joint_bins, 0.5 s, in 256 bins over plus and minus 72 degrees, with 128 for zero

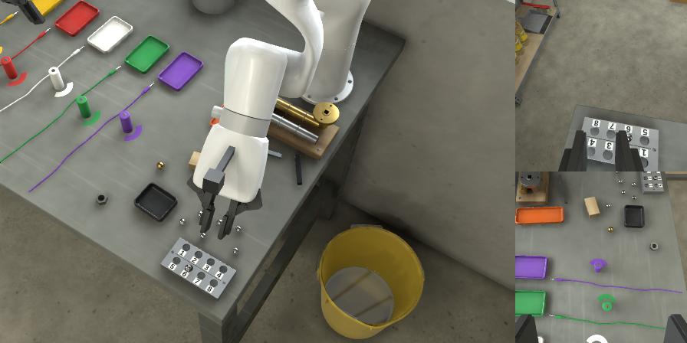R joints 35 -22 -3 138 39 48 -83, 384 -31 285, 3 59 -81, 100 2 5, 89. L joints -12 -2 17 164 28 -31 -12, 505 385 152, 72 19 -67, 24 -97 -2, 22. Camera 857 668 1079, -43 -26 -86, -57 82 3

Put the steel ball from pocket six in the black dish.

128 128 128 128 128 128 128 255 120 183 125 113 96 75 128 63
